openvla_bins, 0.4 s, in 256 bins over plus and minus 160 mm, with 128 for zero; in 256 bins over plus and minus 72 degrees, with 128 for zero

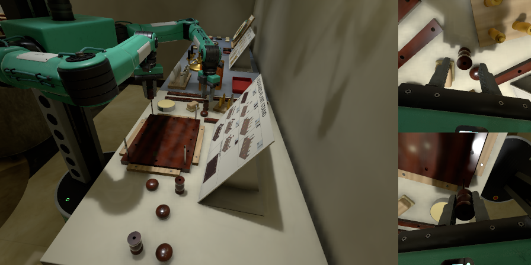R -210 -166 861, -6 81 58, -94 16 -31, 27. L 40 -179 1009, -6 81 58, 62 48 -62, 51. Base. Camera 514, 5 -81 -58

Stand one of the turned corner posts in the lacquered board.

129 134 132 127 128 128 0 128 128 128 128 128 128 118 128 128 128
